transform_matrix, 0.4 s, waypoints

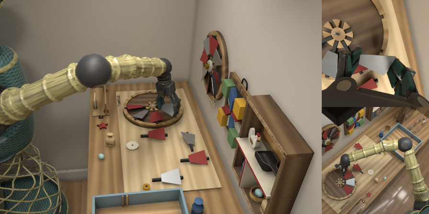R 839 -189 105, 19 0 -98, 63 -77 13, 80. Camera 303 -1478 1065, 29 77 -57, 94 -33 4
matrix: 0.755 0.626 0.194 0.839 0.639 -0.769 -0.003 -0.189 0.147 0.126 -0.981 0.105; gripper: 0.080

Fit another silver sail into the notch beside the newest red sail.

matrix: 0.825 0.566 0.011 0.854 0.566 -0.825 -0.010 -0.151 0.003 0.014 -1.000 0.077; gripper: 0.075
